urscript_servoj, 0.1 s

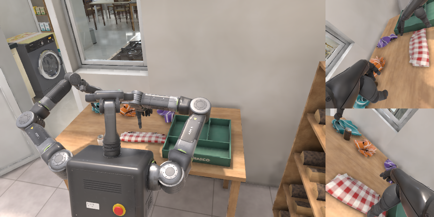R joints 128 18 -86 106 74 -90 83, 531 21 882, 0 0 -100, 100 8 0, 96, tips 15 -12 123, 21 105 124, 4 105 125, -12 103 123, -28 101 104. L joints 128 60 -83 86 109 -78 -16, 592 300 931, 0 0 -100, -71 71 0, 32, tips 15 -14 124, 15 -79 125, 6 -44 74, -9 -40 66, -21 -39 59. Torso joints 90. Base. Camera -451 -347 1605, 82 21 -53, 20 -98 -6
servoj([2.2415, 0.3129, -1.5073, 1.8446, 1.2840, -1.5697, 1.4563]) # right
rq_move(0) # right
set_thumb([0.015, -0.012, 0.123]) # right
set_index([0.021, 0.105, 0.124]) # right
set_middle([0.004, 0.105, 0.125]) # right
set_ring([-0.012, 0.103, 0.123]) # right
set_little([-0.028, 0.101, 0.104]) # right
servoj([2.2351, 1.0441, -1.4554, 1.4957, 1.8968, -1.3609, -0.2750]) # left
rq_move(169) # left
set_thumb([0.015, -0.014, 0.124]) # left
set_index([0.015, -0.079, 0.125]) # left
set_middle([0.006, -0.044, 0.074]) # left
set_ring([-0.009, -0.040, 0.066]) # left
set_little([-0.021, -0.039, 0.059]) # left
set_torso([0.090])
set_base([0.000, 0.000, 0.0000])

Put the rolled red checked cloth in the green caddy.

servoj([2.2360, 0.3061, -1.5113, 1.8515, 1.2769, -1.5700, 1.4705]) # right
set_thumb([0.015, -0.010, 0.124]) # right
set_index([0.021, 0.104, 0.125]) # right
set_middle([0.004, 0.104, 0.126]) # right
set_ring([-0.012, 0.105, 0.122]) # right
set_little([-0.027, 0.102, 0.104]) # right
set_index([0.015, -0.080, 0.125]) # left
set_middle([0.006, -0.044, 0.075]) # left
set_ring([-0.010, -0.040, 0.065]) # left
